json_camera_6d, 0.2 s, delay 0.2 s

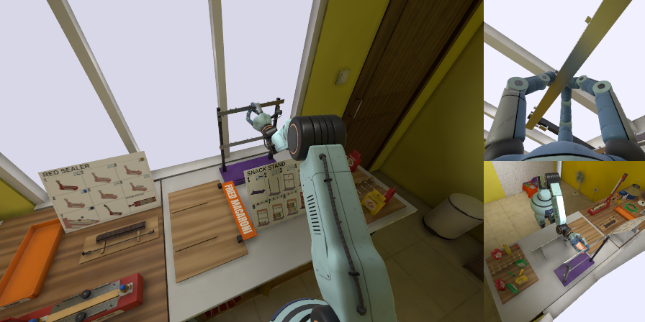R 53 -261 882, -39 -75 54, -5 60 80, 16, tips 0 -24 146, 8 9 143, -9 9 143. Base. Camera 1578, 0 -75 -66
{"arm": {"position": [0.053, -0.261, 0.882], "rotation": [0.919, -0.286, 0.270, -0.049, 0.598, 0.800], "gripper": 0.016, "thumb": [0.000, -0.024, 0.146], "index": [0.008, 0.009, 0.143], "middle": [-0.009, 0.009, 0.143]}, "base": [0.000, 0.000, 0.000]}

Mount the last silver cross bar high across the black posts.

{"arm": {"position": [0.050, -0.267, 0.890], "rotation": [0.919, -0.289, 0.268, -0.049, 0.591, 0.805], "gripper": 0.002, "thumb": [0.000, -0.014, 0.142], "index": [0.005, 0.001, 0.140], "middle": [-0.006, 0.003, 0.141]}, "base": [0.000, 0.000, 0.000]}
